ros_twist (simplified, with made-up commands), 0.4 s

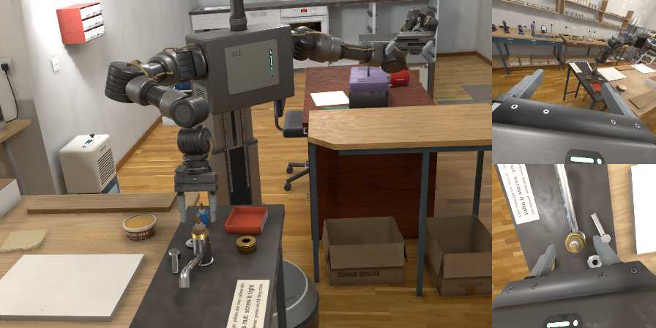R 598 -468 137, 26 -19 -95, -59 -81 0, 71. L 534 344 450, 44 -88 -17, -90 -44 -4, 110. Base. Camera 1802 -944 800, -82 43 -37, 49 87 -8

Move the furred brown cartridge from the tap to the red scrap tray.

right_twist: {linear: {x: 0.000, y: 0.000, z: 0.002}, angular: {x: 0.00, y: 0.00, z: 0.00}}
right_gripper: {position: 0.017}
left_twist: {linear: {x: 0.000, y: 0.000, z: 0.000}, angular: {x: 0.00, y: 0.00, z: 0.00}}
left_gripper: {position: 0.110}
cmd_vel: {linear: {x: 0.000, y: 0.000}, angular: {z: 0.000}}
